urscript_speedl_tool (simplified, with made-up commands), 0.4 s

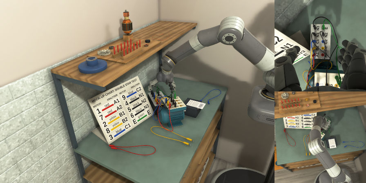R 124 726 1303, -16 91 38, 97 9 20, 136, tips 0 -80 176, 30 79 178, 0 78 178, -30 79 178. Base. Camera 910, -3 49 87, 100 6 0

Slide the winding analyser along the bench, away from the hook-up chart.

speedl(in_tool([0.000, 0.000, 0.147, 0.00, 0.00, 0.00]), a=5)
rq_move(28)
set_thumb([0.000, 0.000, 0.000])
set_index([0.000, 0.000, 0.000])
set_middle([0.000, 0.000, 0.000])
set_ring([0.000, 0.000, 0.000])
set_base([0.000, 0.000, 0.000])
